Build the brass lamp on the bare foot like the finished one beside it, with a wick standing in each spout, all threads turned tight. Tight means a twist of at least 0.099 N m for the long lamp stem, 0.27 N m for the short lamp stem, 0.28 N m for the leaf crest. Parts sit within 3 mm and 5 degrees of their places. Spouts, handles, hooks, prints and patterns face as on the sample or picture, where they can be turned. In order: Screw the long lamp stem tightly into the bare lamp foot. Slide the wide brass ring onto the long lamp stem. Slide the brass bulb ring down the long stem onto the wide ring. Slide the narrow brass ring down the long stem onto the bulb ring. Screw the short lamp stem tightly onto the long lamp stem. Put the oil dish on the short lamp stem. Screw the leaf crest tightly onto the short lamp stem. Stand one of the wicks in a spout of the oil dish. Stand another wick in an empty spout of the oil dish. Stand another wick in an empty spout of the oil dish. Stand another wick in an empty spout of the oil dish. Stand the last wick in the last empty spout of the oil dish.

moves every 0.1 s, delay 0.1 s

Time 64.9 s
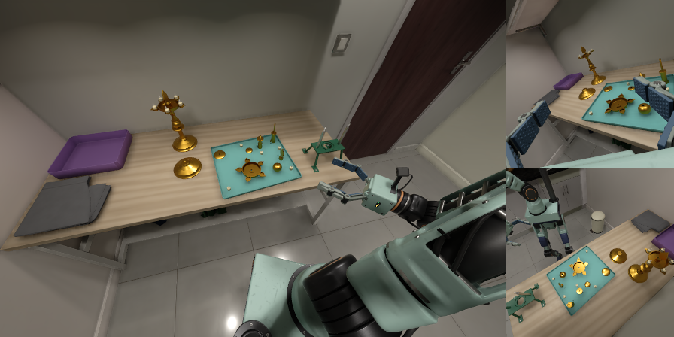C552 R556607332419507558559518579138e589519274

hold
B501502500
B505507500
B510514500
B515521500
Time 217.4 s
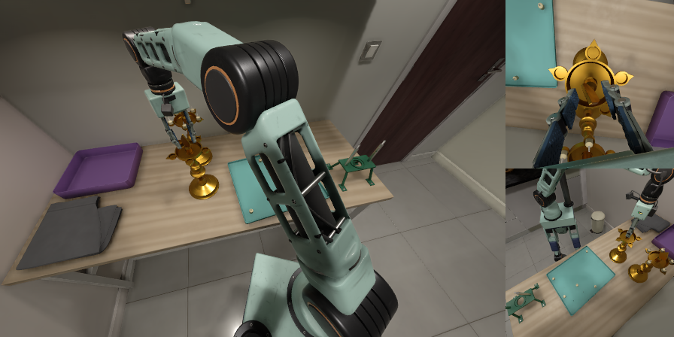C552 R435602362500600499431500428032e497526300

R500500500500474500500
R500500500500488500500
hold
hold
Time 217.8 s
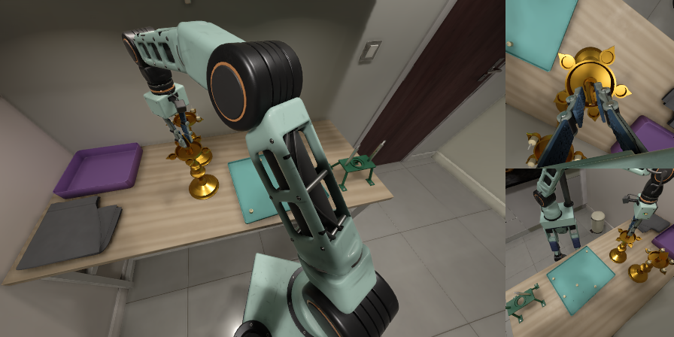C552 R435602362500600500451500413020e497526301

R500500500500500500480
hold
hold
hold
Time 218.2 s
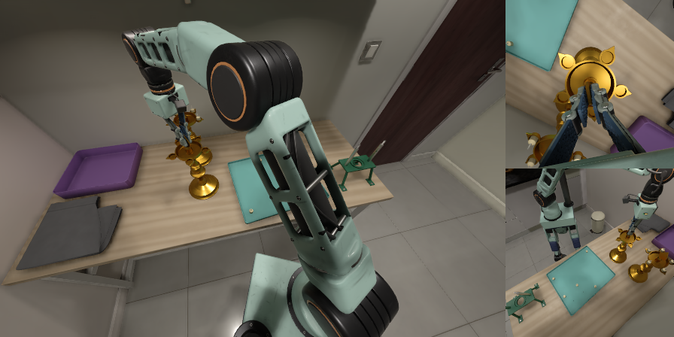C552 R435602362500600500451500413005e497526301

hold
hold
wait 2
R500500500500513500500
R500500500500527500500
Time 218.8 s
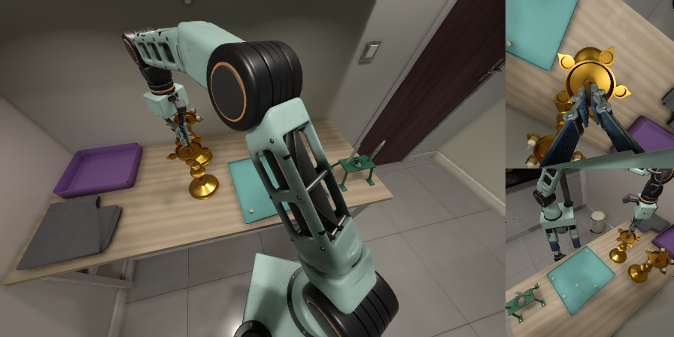C552 R435602362500600499449500414005e497526301

R500500501500540500500
R500500501500549500500
R501500501501552499500
R501500501501553499500
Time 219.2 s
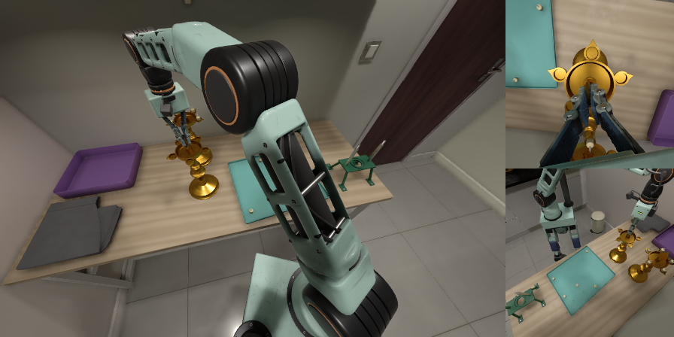C552 R435602362500600499408499461005e495526299

R501500501501552500500
R501500501501553499500
R501500501501554499500
R502500501502552499500e490500490
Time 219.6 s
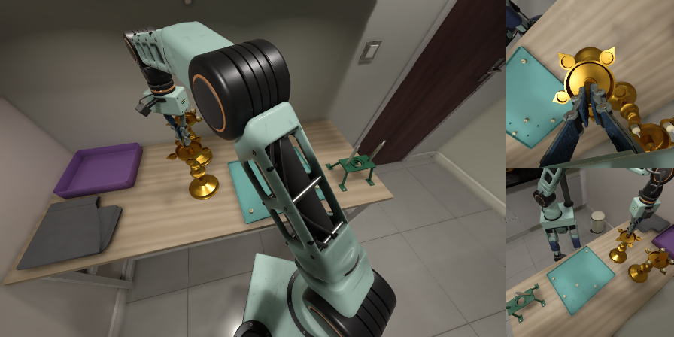C552 R434602362500600499407500538005e492526296

R502500501502552499500
R502500501501552498500
R503500501501553498500
R503500500501553498500
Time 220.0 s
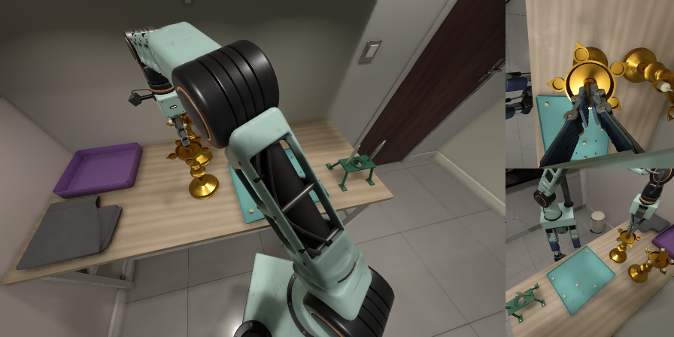C552 R434602362499600499460501592005e489526293

R503500500501554497500
R503500500501551497500
R503500500501540497500
R503500500500526498540
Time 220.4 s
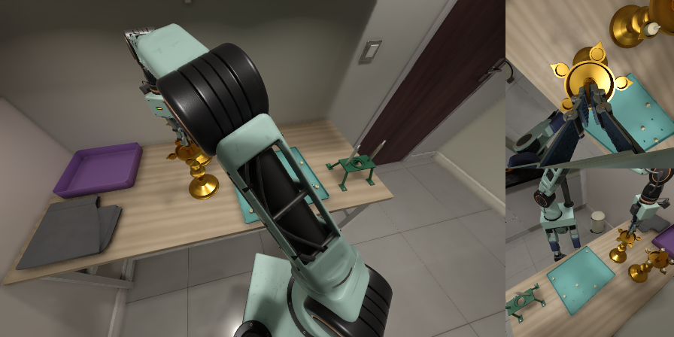C552 R434602362499600500534501594005e486526290

R503500499499513498540
R502500500500504498540
R500501500500500499535
hold
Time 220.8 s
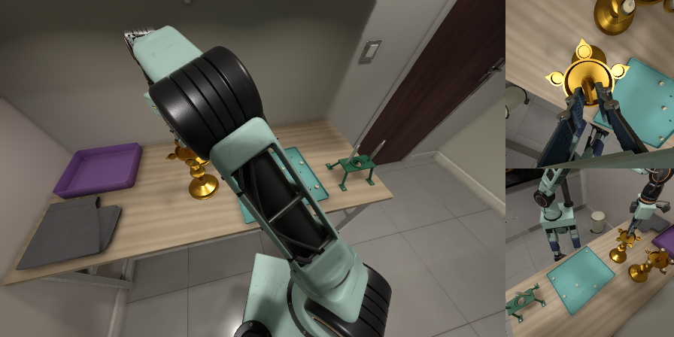C552 R435602362500600500550500587035e485527290

hold
R500500499500498500500
R500500499500487500500
R500500500500474500500
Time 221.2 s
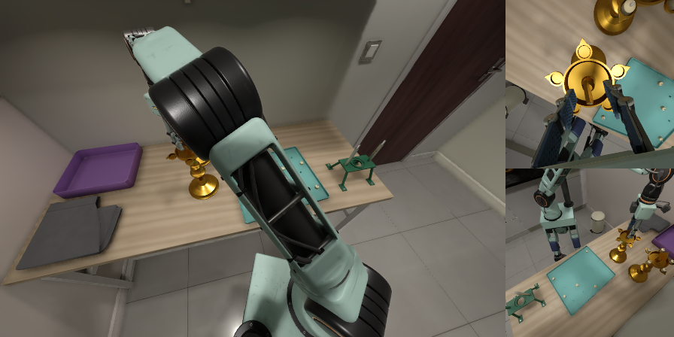C552 R435602362500600500546500589051e485526290

R500500500499461500500
R500500500499452500500
R499500500499449500500
R499500500500448500500
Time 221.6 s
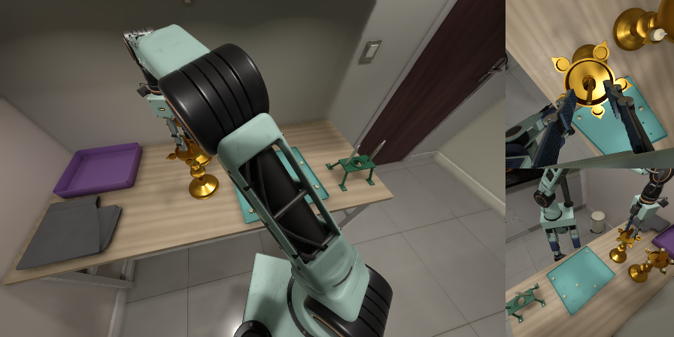C552 R435602362501600500487501599051e488526293

R500500500500448500500
R500500500499448500500
R500500500499446500500
R500500500499447501500
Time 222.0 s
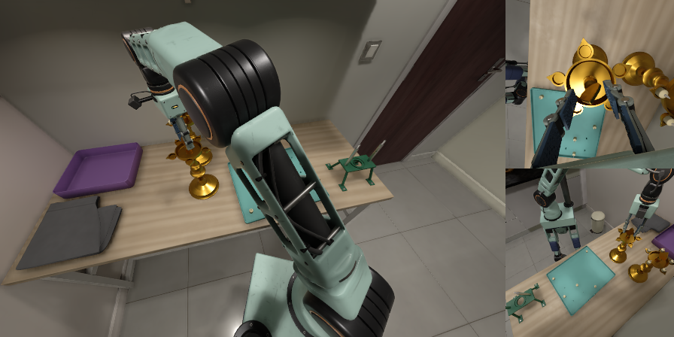C552 R435602362501600500421501561051e491525295

R500499500499447501500
R500500501499447500500
R500501500499448500500
R500500499499448500469
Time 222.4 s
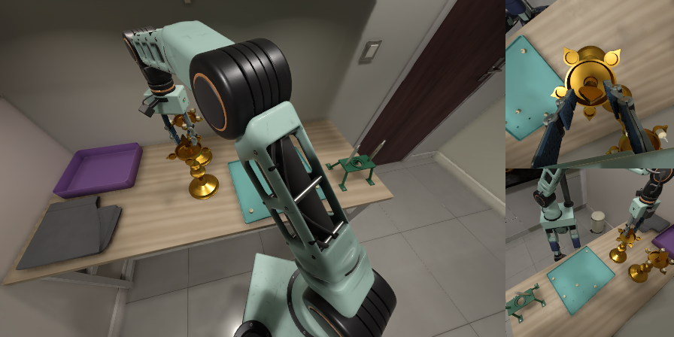C552 R435602362500600499401500486051e494525298

R500499500500448500500
R500500500500449500500
R500501500499461500500
R500500500499474500500
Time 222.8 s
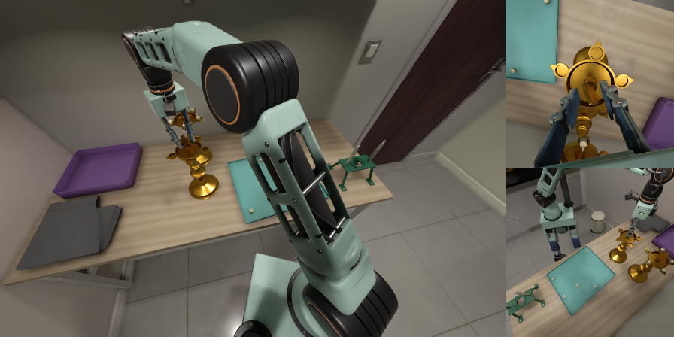C552 R435602362500600500437500422025e497526301

R500500500500487500500
R500500500500496500500
hold
R500500500500501500480
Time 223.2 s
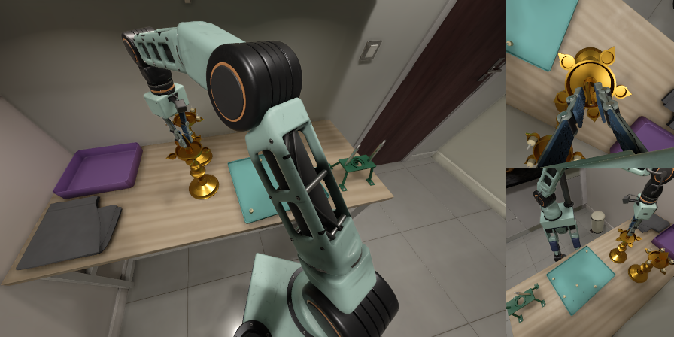C552 R435602362500600499451499413020e497526301

hold
R500500500500500500500
hold
hold
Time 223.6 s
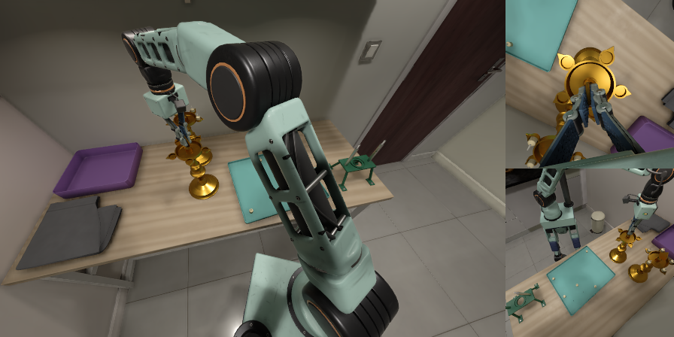C552 R435602362500600499451499413005e497526301

hold
hold
hold
R500500500500513500500
R500500500500527500500
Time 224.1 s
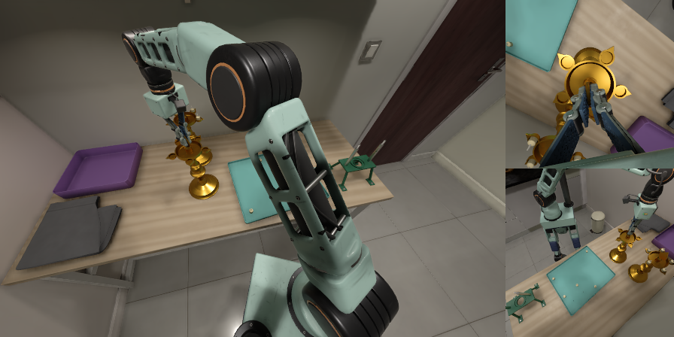C552 R435602362500600499444499417005e497526301

R500500500501540500500
R500500501501548499500
R500500501501551499500
R501500501501553499500
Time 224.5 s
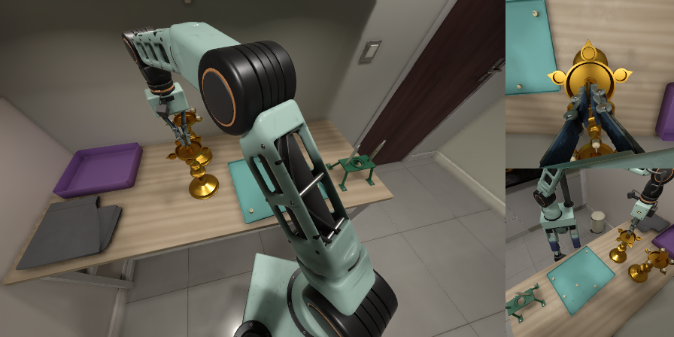C552 R435602362500600499405500470005e494526299

R501500501501553500500
R501500501501552499500
R502500501502553499500
R502500501502553498500
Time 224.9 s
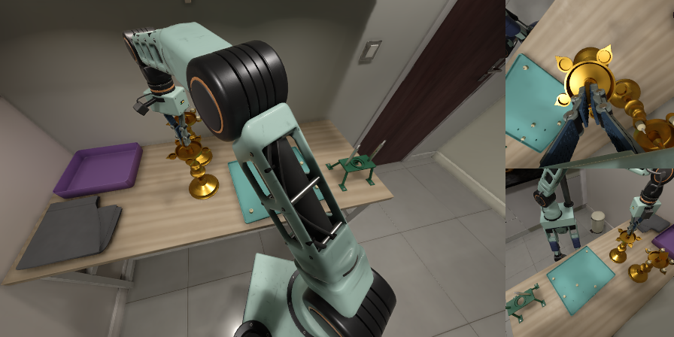C552 R434602362500600498411500546005e492526296

R502500501502553498500
R502500501502552498500
R503500501501552498500
R503500500501553497500e488503492
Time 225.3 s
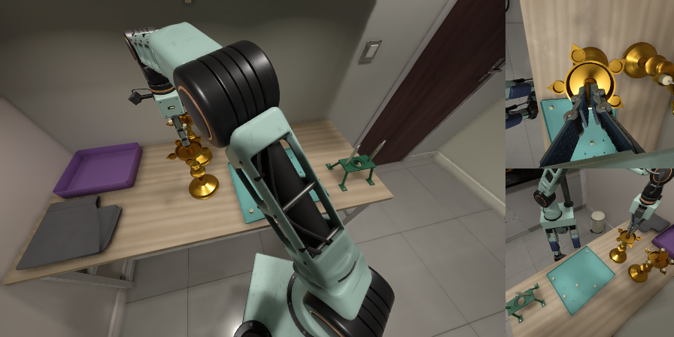C552 R434602362499600499470501595005e489526294

R503500500501553497500
R503500500501550497500
R503500500500539497500
R503500499500526497540
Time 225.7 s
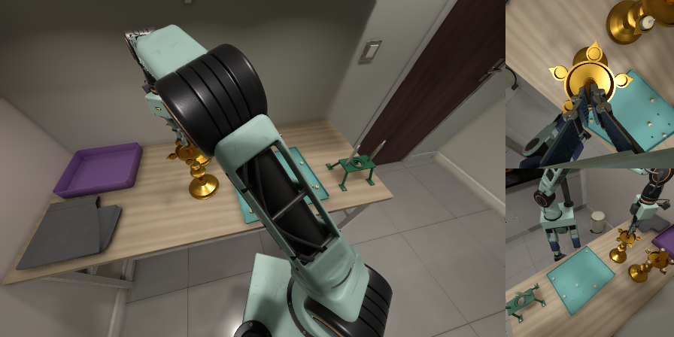C552 R434602362499600499539501592005e486526291

R503500499500513498540
R501500499499504498540
R500501500499500499532
hold
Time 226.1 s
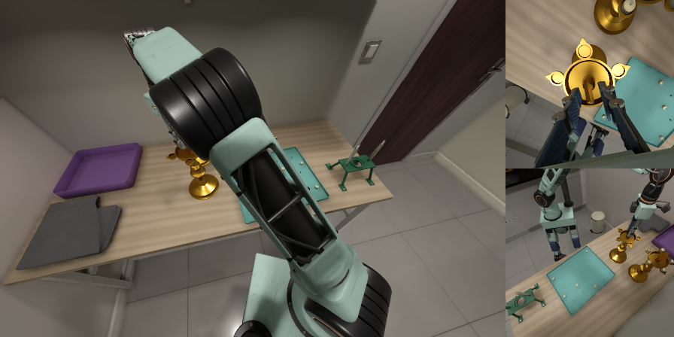C552 R435602362501600499550501587047e485527291

hold
R500500500500498500500
R500500500500487500500
R500500500500474500500
